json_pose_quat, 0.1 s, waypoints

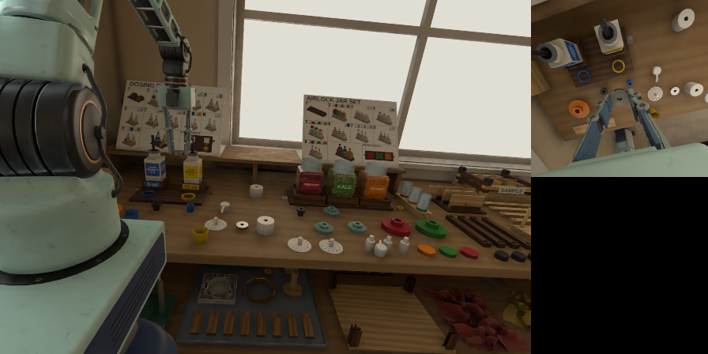R 547 3 1071, -1 -1 -100, 0 -100 1, 35. Base. Camera -259 -239 1289, 94 -5 -35, -2 -100 8
{"arm": {"position": [0.547, 0.003, 1.071], "rotation": [0.003, 1.000, -0.001, -0.006], "gripper": 0.035}, "base": [0.000, 0.000, 0.000]}

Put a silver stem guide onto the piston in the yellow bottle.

{"arm": {"position": [0.643, -0.005, 1.116], "rotation": [0.000, 1.000, 0.000, 0.000], "gripper": 0.000}, "base": [0.000, 0.001, 0.000]}
